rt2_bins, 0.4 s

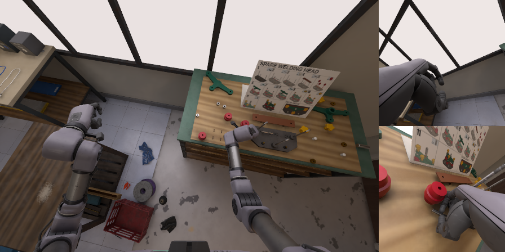R 496 -348 7, 0 0 -100, 49 -87 0, 0, tips 16 36 108, 22 55 109, 5 44 68, -11 40 60, -27 37 55. L 470 380 311, 33 7 -94, -92 -19 -34, 4, tips 15 -32 108, 22 -60 109, 5 -44 74, -11 -40 66, -27 -38 59. Base. Head 0 69. Camera 216 0 854, 36 0 -93, 0 -100 0

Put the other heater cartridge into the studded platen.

0 129 128 158 128 130 133 255 128 128 128 128 128 128 128 128 126 128 128 127 128 128 127 128 128 128 128 128 128 245 128 128 128 128 128 128 128 128 128 128 128 128 128 128 128 128 128 128 128 128
